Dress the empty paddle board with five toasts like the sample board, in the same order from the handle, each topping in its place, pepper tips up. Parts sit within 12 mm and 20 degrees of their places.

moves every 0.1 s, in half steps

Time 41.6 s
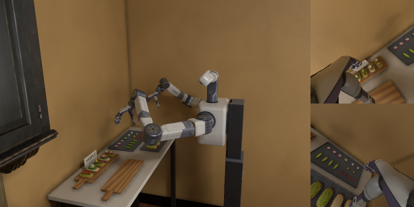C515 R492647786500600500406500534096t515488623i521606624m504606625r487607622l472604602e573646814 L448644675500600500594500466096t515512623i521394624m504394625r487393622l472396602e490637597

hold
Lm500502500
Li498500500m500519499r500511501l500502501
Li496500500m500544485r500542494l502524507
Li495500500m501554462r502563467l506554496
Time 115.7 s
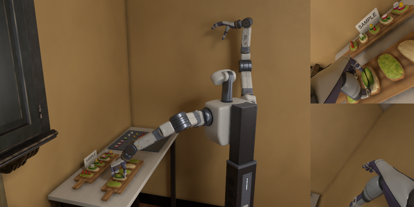C515 R621503775441572535440431541096t515488623i521606624m504606625r487607622l472604602e670566758 L438707613500600500596500471035t515488624i515420625m507456569r490459561l479460555e529617587

Lt500504500m500500503r500501503
Lm500500504
L500498500r500500502l500500502
L500492500r500500502
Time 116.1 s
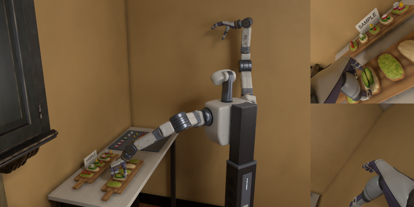C515 R621503775441572535440431541096t515488623i521606624m504606625r487607622l472604602e670566758 L438707613500600500596500471043t515493624i515414625m507456573r490460564l478460557e529617587

L500482500
L500470500l501501501
L501460504500502500500t500494500i500506500m500500501
L502452528500508500500t500488500i500512500
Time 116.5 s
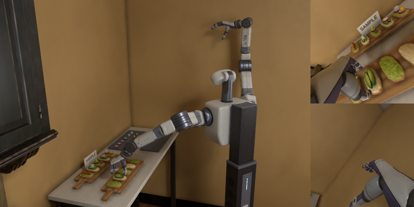C515 R621503775441572535440431541096t515488623i521606624m504606625r487607622l472604602e670566758 L438702614500600500596500471041t515492624i515415625m507456574r490460566l479461559e531615586

L505454560500516500500t500489500i500512500
L506468597500526500500t500490500i500512500
L507486621500534500500t500492500i500506500
L508496633500540500500t500502500i500502500
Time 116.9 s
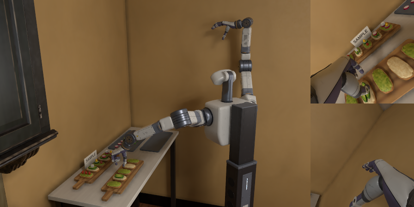C515 R621503775441572536440431541096t515488623i521606624m504606625r487607622l472604602e670566758 L439695627500600499591500459022t515480624i515429626m507456574r490460566l479461560e529612588

L511500637500540500500t500499499i500505499m500500498r500500499l500500499
L511502637500540500500t500497500i500502500m499500500r500499500l500500501
L511502637502542500500i500504500m500500499r500500499l500500499
L508500635502542500500i500503500m500500498r500500498l500500498
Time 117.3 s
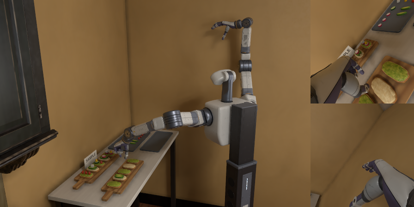C515 R621503775441572535440431541096t515488623i521606624m504606625r487607622l472604602e670566758 L442695658499600499574500432017t515476624i515432625m506457574r490460566l479461560e518616593

L510500633500540500500i500499500m500500501r500500501l501500500
L510500635500540500500r500500501l500500501
L510500633500540500500
L508500633502540500500
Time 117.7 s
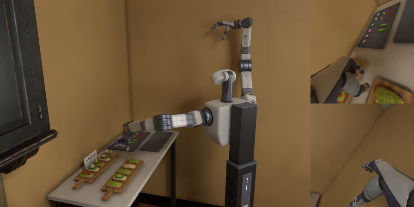C515 R621503775441572535440431541096t515488623i521606624m504606625r487607622l472604602e670566758 L443695681499600499555500416016t515476624i515432625m506457574r490460566l479461559e504622603

L510500633500540500500
L510500635500540500500
L510500633500540500500
L508500635502540500500
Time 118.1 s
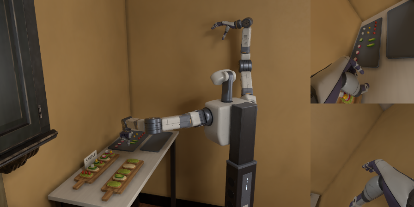C515 R621503775441572535440431541096t515488623i521606624m504606625r487607622l472604602e670566758 L446695711500600499526499403016t515475624i515431626m506457574r490460566l478461559e491632619

L508502635500540500500
L510510633500540500500
L509518631500538500500
L510530627500538500500e476544628
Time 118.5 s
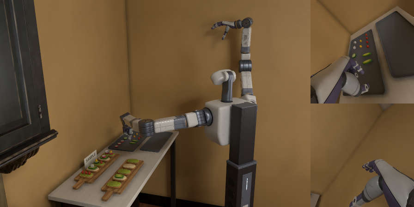C515 R621503775441572536440431541096t515488623i521606624m504606625r487607622l472604602e670566758 L447697738500600499498499400016t515475624i515431626m506457574r490460566l478461559e481643642

L509538619500538502500e487538630
L507540599500532502500
L506536576502524500500
L503522542502514500500
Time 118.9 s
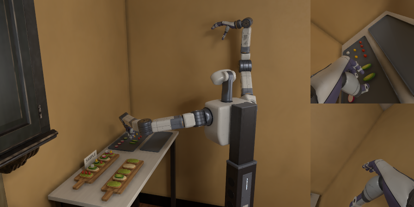C515 R621503775441573535440431541096t515488623i521606624m504606625r487607622l472604602e670566758 L449704759500600500476500403016t515475624i515431626m506457574r490460566l478461559e480650666

hold
hold
hold
hold
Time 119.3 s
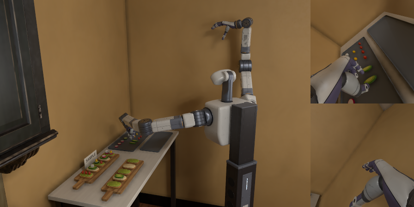C515 R621503775441572535440431541096t515488623i521606624m504606625r487607622l472604602e670566758 L449705761500600500473500404016t515475624i515431626m506457575r490460566l478461559e481651669

hold
L498518502
L498534502498498500500
L498542502
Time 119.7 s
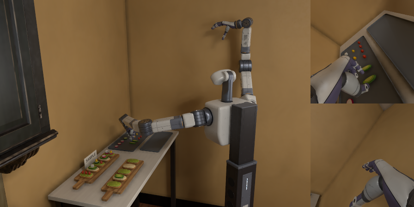C515 R621503775441572535440431541096t515488623i521606624m504606625r487607622l472604602e670566758 L449709761500600500474500404016t515475624i515431626m506457575r490460566l478461559e481652669

L498538500
L500532500
L500524500t500495500i500505500
L500512500
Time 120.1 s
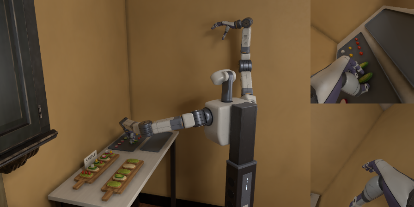C515 R621503775441573535440431541096t515488623i521606624m504606625r487607622l472604602e670566758 L449715761500600499474499403016t515475624i515431626m506457575r490460566l478461559e481655671

Lt500495500i500505500
Lt500495500i500506500
Lt500496500i500506500
Lt500496500i501507500
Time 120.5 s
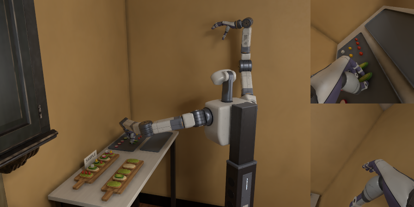C515 R621503775441572535440431541096t515488623i521606624m504606625r487607622l472604602e670566758 L449715761500600500474500403006t515468625i515437626m506457574r490460566l478461559e482655671

Lt500495500i501507499
Lt500497499i501506498m500500499
Lt500497499i501506498m500500497r500500498l501500498
Lr500500497
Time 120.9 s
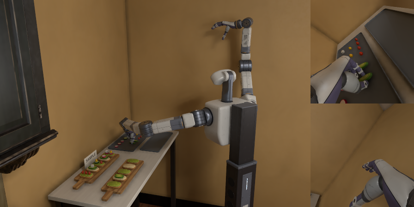C515 R621503775441572535440431541096t515488623i521606624m504606625r487607622l472604602e670566758 L449715761500600500474500403004t515467625i515439626m506456574r490460566l478461559e481655671

Lm500500497l501500498
Li500504499r500499498l500499498
hold
L498498498
L498488498
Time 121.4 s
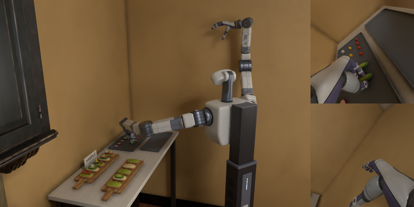C515 R621503775441572535440431541096t515488623i521606624m504606625r487607622l472604602e670566758 L449715761500600499474499403004t515467625i515440626m506456571r490459562l479460556e481655671

L500472498
L502456498500498500500
L503436493500484500500e492468471
L501426484500468500500e491458449
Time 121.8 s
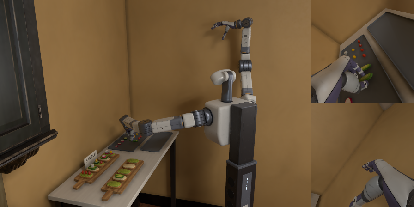C515 R621503775441573535440431541096t515488623i521606624m504606625r487607622l472604602e670566758 L449707761500600499478499403004t515467625i516440626m506456571r490459562l479460556e481651668

L500430459500450500500t501496499m500500498r500500499
L501446438502438500500
L502466422502430500500
L504482413500428500500
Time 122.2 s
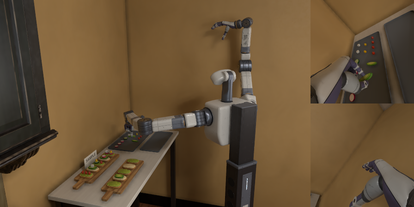C515 R621503775441572535440431541096t515488623i521606624m504606625r487607622l472604602e670566758 L449696750499600500517500402004t515467625i516440626m506456569r490459562l479460556e480643649

L504494411500428500500
L504500411500428500500
L502500412500428500500
L502500412502428500500
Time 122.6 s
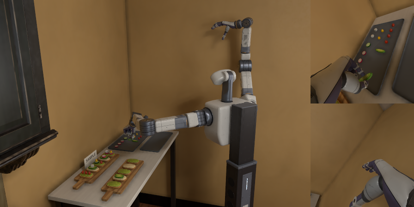C515 R621503775441572535440431541096t515488623i521606624m504606625r487607622l472604602e670566758 L450695732499600499562500421004t515467625i516440626m506456569r490459561l479460556e484638632

L501500410502426500500
L501500410500426498500
L502500412500428498500
L502500412500428500500
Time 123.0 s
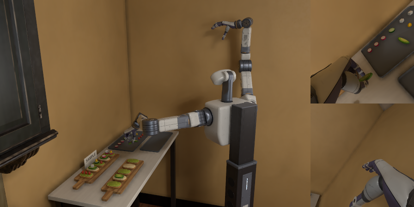C515 R621503775441572535440431541096t515488623i521606624m504606625r487607622l472604602e670566758 L450695716500600500590500456004t515467625i516440626m506456569r490459561l479460556e489634622

L502500412500428500500
L501500410498428498500e512498477
L503500409498428498500
L503500409500428498500
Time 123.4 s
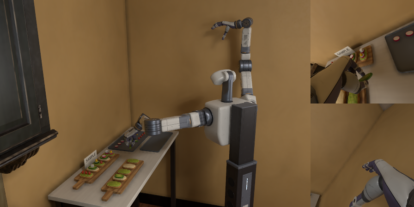C515 R621503775441572535440431541096t515488623i521606624m504606625r487607622l472604602e670566758 L450695696499600500600501510004t515467625i516440626m506456569r490459561l479460556e492633617

L503502409500426498500
L501502410500426498500
L502500412498428500500
L501502410498428500500
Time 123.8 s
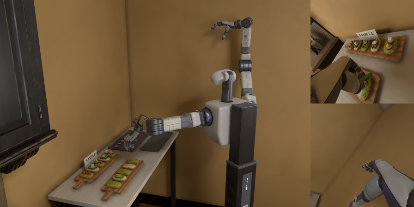C515 R621503775441572535440431541096t515488623i521606624m504606625r487607622l472604602e670566758 L451695680499600500586500551004t515467625i516440626m506456569r490459561l479460556e495631613

L502506412500428498500
L502508414500430498500
L503514420500434500500
L501518428500442500500
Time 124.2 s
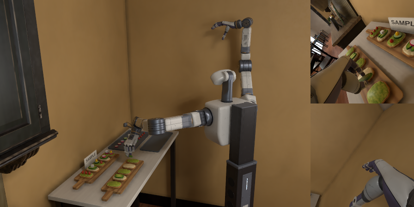C515 R621503775441572535440431541096t515488623i521606624m504606625r487607622l472604602e670566758 L451696660499600500546500589004t515467625i516440626m506456569r490459561l479460556e497629610

L501512455500462500500
L500506482
hold
hold
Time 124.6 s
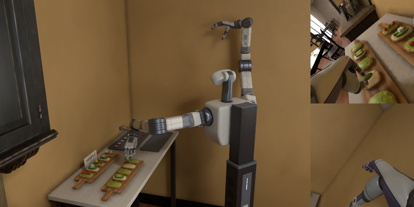C515 R621503775441572535440431541096t515488623i521606624m504606625r487607622l472604602e670566758 L451698654499600500531500595004t515467625i516440626m506456569r490459561l479460556e498629609

hold
L500514502500500498500e497510503
L500528502
L500536502
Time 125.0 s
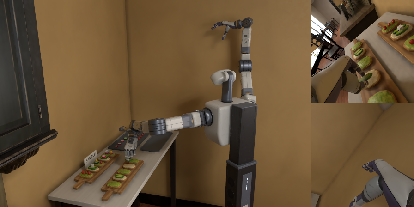C515 R621503775441572535440431541096t515488623i521606624m504606625r487607622l472604602e670566758 L451701654500600500531500595004t515467625i516440626m506456569r490459561l479460556e497630609

L500536500
L500528500
L500520500t500497499i500502499
Lt500499500i500501500
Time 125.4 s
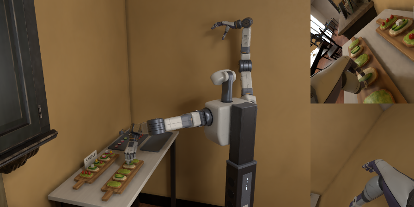C515 R621503775441572535440431541096t515488623i521606624m504606625r487607622l472604602e670566758 L451707654500600500531500595004t515467625i515440626m506456569r490459561l479460556e496630611

L500504500t500501500i500499500
Lt500503500i500497500
Lt500505500i499495500
Lt500506500i499493500m500500502r500500502l500500502
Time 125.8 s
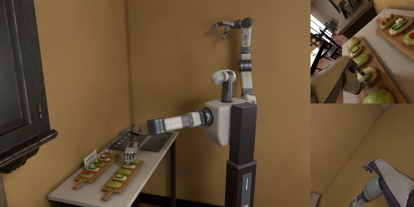C515 R621503775441572535440431541096t515488623i521606624m504606625r487607622l472604602e670566758 L451707654500600500531500595008t515470625i515437626m506456569r490459561l479460556e496631611

Lt500503500i500496500m500501503
Lm500501503r500500502
Lm500500502r500500502l500500501
Lm500500502r500500502
Ll500500501
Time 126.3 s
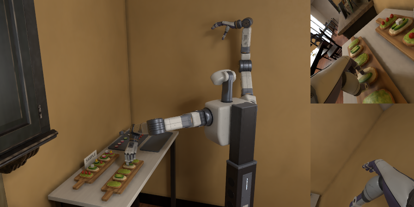C515 R621503775441572535440431541096t515488623i521606624m504606625r487607622l472604602e670566758 L451707654500600500531500595013t515473625i515433626m506457573r490459565l478460558e496631611

L500492500m500500502
L500484500l501501501
L500470500
L501460504500502500500t500505500i500495500
